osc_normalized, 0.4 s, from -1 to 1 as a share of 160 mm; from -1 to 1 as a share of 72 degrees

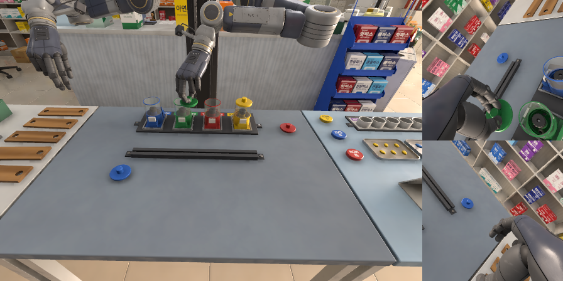R 415 -388 202, 0 0 -100, 94 33 0, 66, tips 15 6 124, 24 87 125, 6 87 125, -10 40 66, -22 39 60. L 404 -30 146, 0 0 -100, -86 51 -1, 9, tips 15 -35 124, 24 -58 125, 7 -60 125, -10 -43 56, -22 -42 51. Base. Camera 982 36 445, -77 1 -64, 0 100 2

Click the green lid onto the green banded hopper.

[0.001, -0.003, -0.001, 0.000, 0.000, 0.000, -0.39, 0.000, 0.000, 0.000, 0.000, 0.000, 0.000, 0.000, 0.000, 0.000, 0.000, 0.000, 0.000, 0.000, 0.000, 0.000, -0.287, -0.171, -0.039, 0.000, 0.000, 0.000, 1.00, 0.000, 0.000, 0.000, 0.000, 0.000, 0.000, 0.000, 0.000, 0.000, 0.000, 0.000, 0.000, 0.000, 0.000, 0.000, 0.000, 0.000, 0.000]
